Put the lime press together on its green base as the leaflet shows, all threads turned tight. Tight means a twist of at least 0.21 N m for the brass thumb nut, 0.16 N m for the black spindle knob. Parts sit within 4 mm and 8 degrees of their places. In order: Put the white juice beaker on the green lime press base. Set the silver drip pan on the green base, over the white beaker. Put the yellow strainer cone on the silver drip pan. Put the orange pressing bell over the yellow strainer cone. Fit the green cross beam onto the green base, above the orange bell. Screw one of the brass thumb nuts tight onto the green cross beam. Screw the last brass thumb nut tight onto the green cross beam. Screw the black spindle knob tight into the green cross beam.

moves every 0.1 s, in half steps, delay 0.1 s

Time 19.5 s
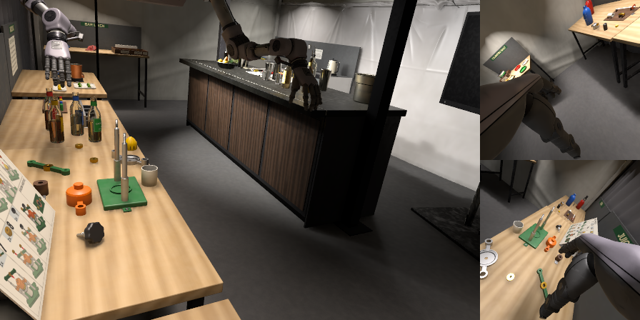C521 R352564569500600500544500410096t515488623i526605624m505606625r484606622l460602603e283484638 L568564581500600500456500590096t515512623i526395624m505394625r484394622l460398603e505523663

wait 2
Rr501490501l500498501
Rr504458494l505476507
Rr505437467l511447495
Rr504449447l512440467
Rr501477457l507461453
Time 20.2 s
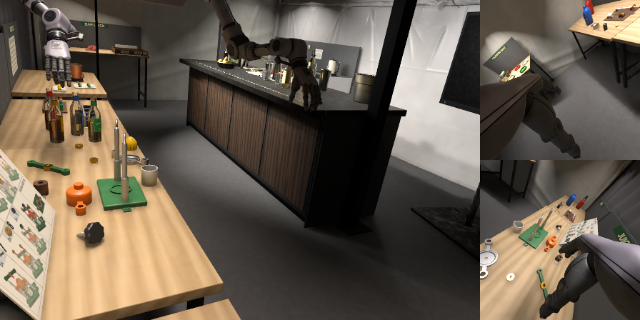C521 R352564569500600500544500410096t515488623i526605624m505606625r486578620l463587609e283484638 L568564581500600500456500590096t515512623i526395624m505394625r484394622l460398603e505523663

Rr500496479l502489465
Rr500499493l499501485
Rr500500495l500501494
B501503500
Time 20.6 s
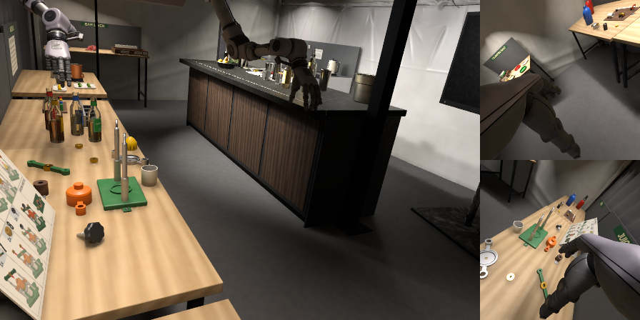C521 R352564568500600500544500410096t515488623i526605624m505606625r489539570l473537563e283484638 L568564581500600500456500590096t515512623i526395624m505394625r484394622l460398603e505523663

Rr500501498 B504512500
B508525500
B512537500
B516547500
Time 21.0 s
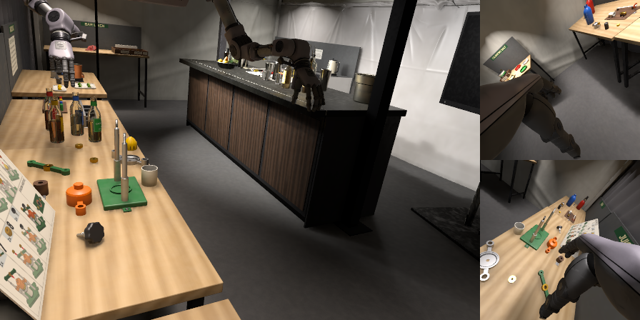C521 R357564569500600500544500410096t515488623i526605624m505606625r489540566l473537560e288484639 L573564581500600500456500590096t515512623i526395624m505394625r484394622l460398603e510523664

B519554500
B520559500
B520562501
B520560501
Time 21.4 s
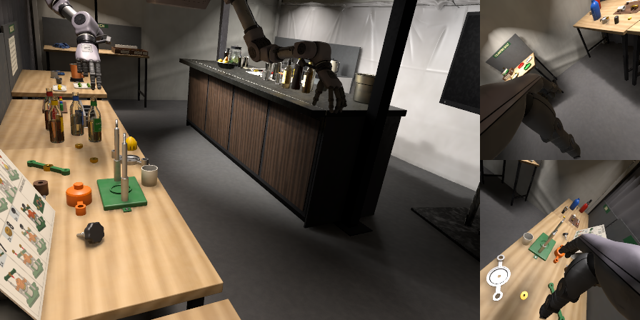C521 R377564572500600500544500410096t515488623i526605624m505606625r489540566l473537560e311484642 L593564584500600500456500590096t515512623i526395624m505394625r484394622l460398603e534523667

B519556500
B516548500
B513540500
B510530500
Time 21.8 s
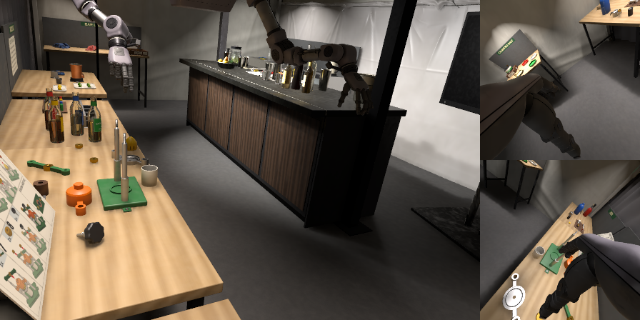C521 R406564576500600500545500410096t515488623i526605624m505606625r489540566l473537560e336484645 L622564588500600500456500590096t515512623i526395624m505394625r484394622l460398603e559523671

B506518500
hold
hold
hold
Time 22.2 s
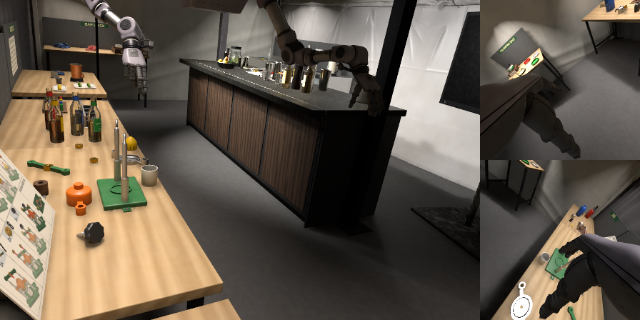C521 R416564577500600500545500411096t515488623i526605624m505606625r489540566l473537560e346484646 L632564590500600500456500590096t515512623i526395624m505394625r484394622l460398603e569523672

hold
hold
hold
R500502500 L500502500
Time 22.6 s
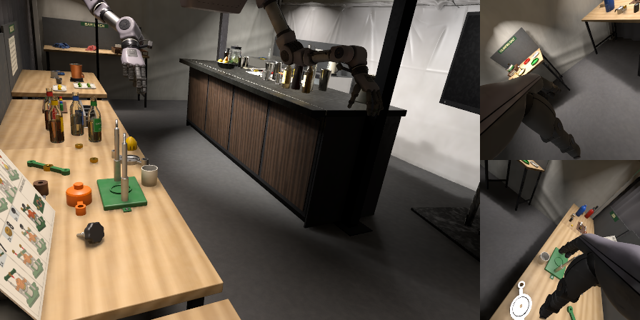C521 R415564577500600500545500411096t515488623i526605624m505606625r489540566l473537560e345484646 L631564590500600500456500590096t515512623i526395624m505394625r484394622l460398603e568523672

R500512500e500512500 L500512500e500512500
R500528500e498526497 L500528500e500528500
R500542500e504548507 L498542501e500540500
R503552501e515570526 L500550500e497542499
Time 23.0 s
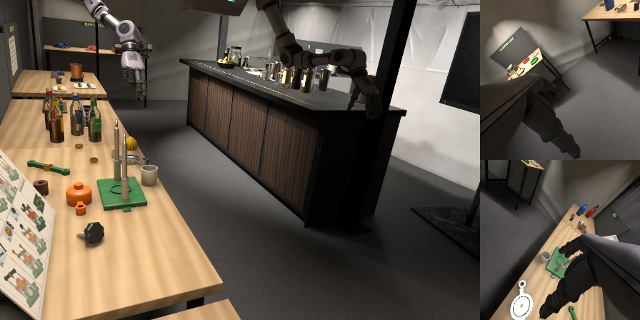C521 R415568577500600500545500411096t515488623i526605624m505606625r489540566l473537560e345487647 L631568590500600500456500590096t515512623i526395624m505394625r484394622l460398603e568525672

R501554502e514568524 L500552500e499544498
R500546500e504550507 L500546500e500542500
R499542498e500542500 L499542498e500542500
R500538500e497536495 L500538500e500542500
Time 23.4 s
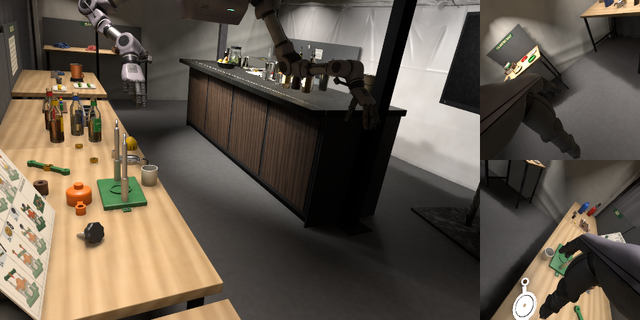C521 R415579577500600500545500411096t515488623i526605624m505606625r489540566l473537560e348500650 L631579590500600500456500590096t515512623i526395624m505394625r484394622l460398603e568535672

R501530502e486516476 L500530500e503540501
R500514500e483496468 L500514500e503526501
Re492494484
hold
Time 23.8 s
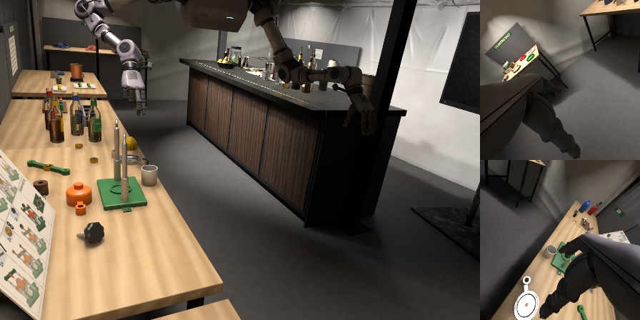C521 R415584577500600500545500411096t515488623i526605624m505606625r489540566l473537560e345504646 L631584590500600500456500590096t515512623i526395624m505394625r484394622l460398603e568543672

hold
L500502500
R499502498t500501500i500499500m500499500
R502506492500502500500t500504501i500496501m500495500
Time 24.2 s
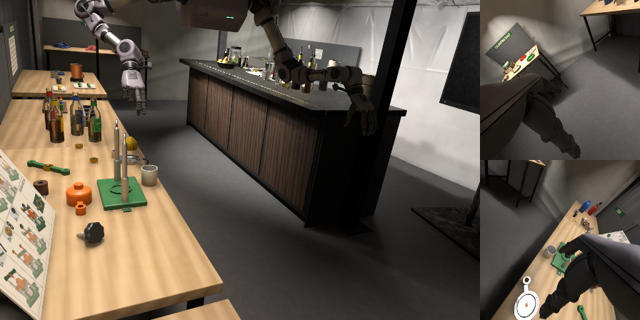C521 R415584577500600500545500411096t515488623i526605624m505606625r489540566l473537560e345504646 L631584590500600500456500590096t515512623i526395624m505394625r484394622l460398603e568542672

R508512481500506500500t500508501i499493501m500492500
R515526459500514500500t500510501i499490501m500490500
R521540434500522500500t500511500i499489500m500489500
R533546419500528500500t500505500m500494500
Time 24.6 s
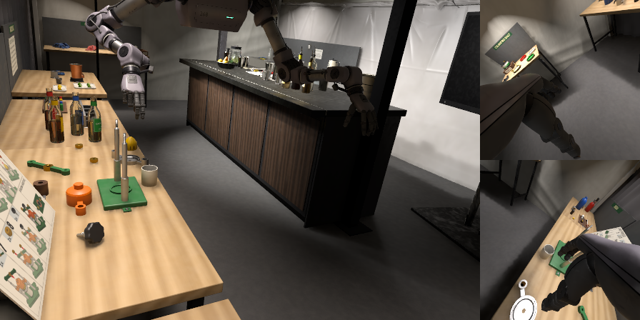C521 R417588570500600500538500407084t515497624i525595626m505597625r489540566l473537560e353517653 L631584590500600500456500590096t515512623i526395624m505394625r484394622l460398603e568542672

R541546417498530501500t500510501i500497500m500495500r500500499l500500499
R546550421498532501500t500503500m500499500r500499500l500500499
R548554420500534500500t500503500i500497500m500496500r500499500l500501500
R547558423501532502500t500509500i500495500m500495500r500500499l500500499
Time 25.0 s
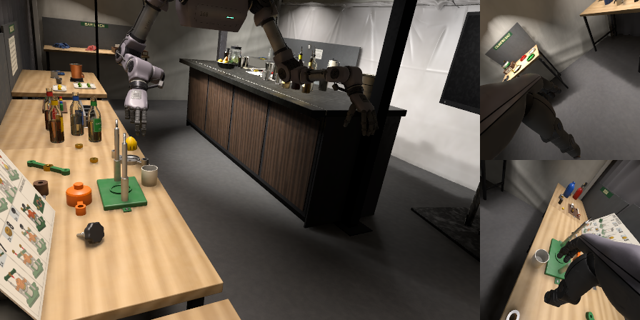C521 R424597555501600500519500402070t515506625i524591626m505591625r489540566l473537559e384546653 L631584590500600500455500590096t515512623i526395624m505394625r484394622l460398603e568542672

R542562426499530503500t499500500i500501500m500499500r500501500l500500501
R537566434498526501500t500499500i500501500m500499500
R532566444498520501500i500501500r500500501l500500501
R519554461i500499500
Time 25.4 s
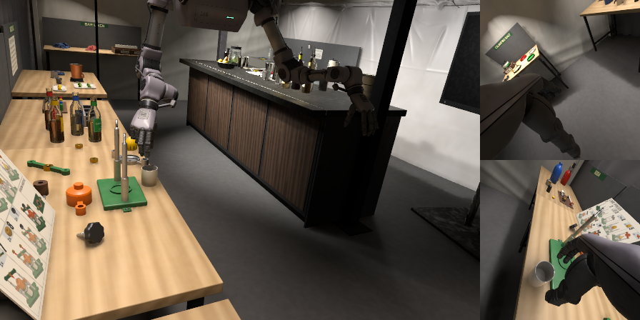C521 R434611540501600501498501400066t515508625i524589626m505588625r489540566l473538560e409555641 L631584590500600500455500590096t515512623i526395624m505394625r484394622l460398603e568542672

R507544477
R499528491
R499512498498502501500
hold
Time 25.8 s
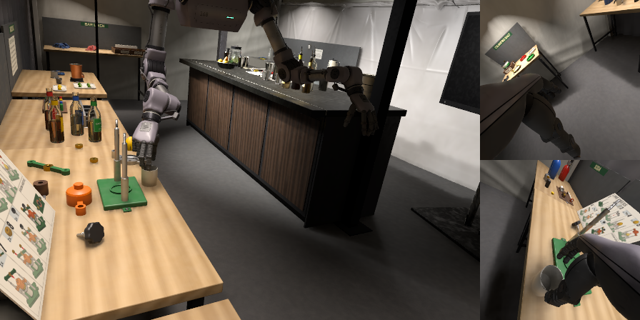C521 R437620534500600501494501400067t515506625i524588626m505588625r489540566l473538560e416556635 L631584590500600500456500590096t515512623i526395624m505394625r484394622l460398603e568542672

hold
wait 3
R497500499
hold
hold
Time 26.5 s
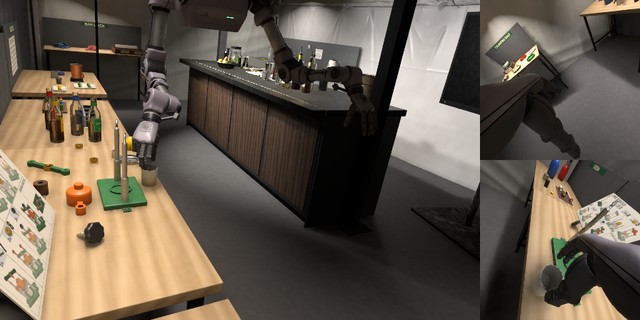C521 R437620534500600500493500400067t515506625i524588626m505588625r489540566l473538560e416556635 L631584590500600500456500590096t515512623i526395624m505394625r484394622l460398603e568542672

hold
R500524500
R500546500
R500548500
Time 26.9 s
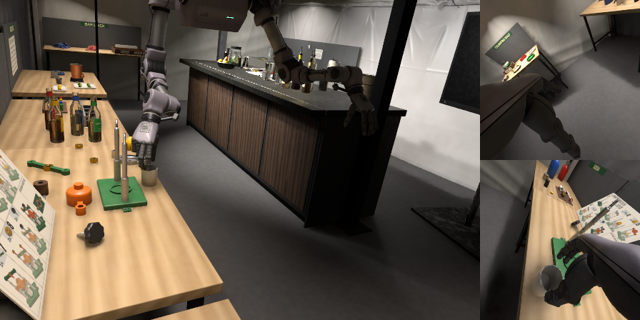C521 R437622534500600500493500400067t515506625i524588626m505588625r489540566l473538560e416556635 L631584590500600500456500590096t515512623i526395624m505394625r484394622l460398603e568542672

R500536500
R500522500
hold
R498502501
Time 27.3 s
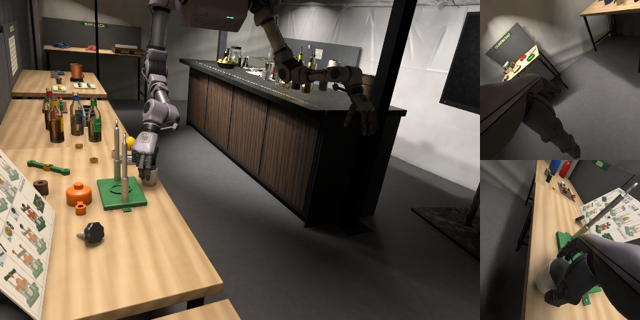C521 R437630534500600500493500400067t515506625i524588626m505588625r489540566l473538560e418556633 L631584590500600500456500590096t515512623i526395624m505394625r484394622l460398603e568542672

hold
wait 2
Rt500502500i500498500m500496500
Rt500504500i500496500m500495500
Rm500495500
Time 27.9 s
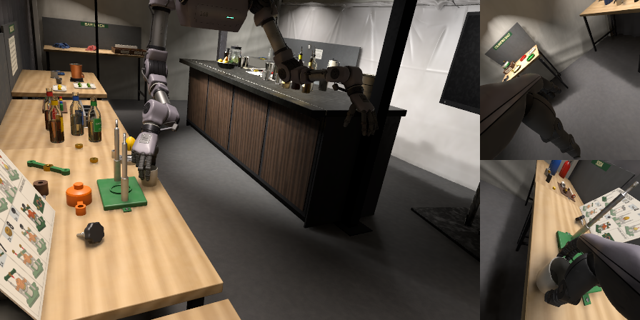C521 R437630534500600500493500400066t515506625i524588626m505587625r489540566l473538560e418556633 L631584590500600500456500590096t515512623i526395624m505394625r484394622l460398603e568542672

Rt500504500i500496500m500495500
Rt500504500i500496500m500495500
Ri500496500m500495500
Rt500504500i500496500m500495500
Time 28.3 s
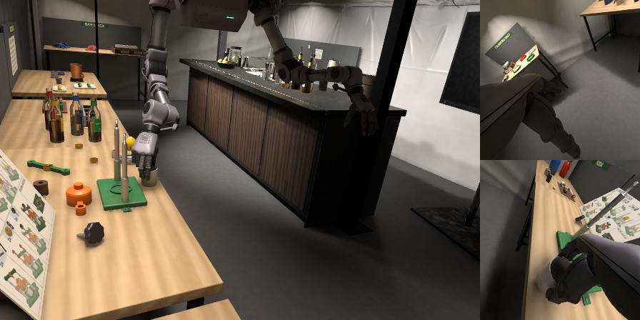C521 R437630534500600500493500400054t515512625i524582626m505580625r489540566l473538560e418556633 L631584590500600500456500590096t515512623i526395624m505394625r484394622l460398603e568542672

Rt500499500i500495500m500499500
Ri500495500
Ri500495500m500501500
Rt500505500i500499500m500497500
